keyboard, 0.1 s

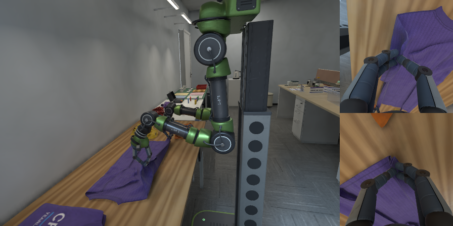R -42 564 1353, 12 99 -3, 77 -11 -62, 0, tips 0 -8 145, 12 6 147, -12 6 146. L -161 490 852, 9 100 -2, -100 9 2, 0, tips 0 8 145, 12 -4 147, -12 -5 146. Base. Camera 1411, -2 27 96, 100 6 0

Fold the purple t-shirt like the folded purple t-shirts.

R> a4 w1 q1 L> a14 w4 l1
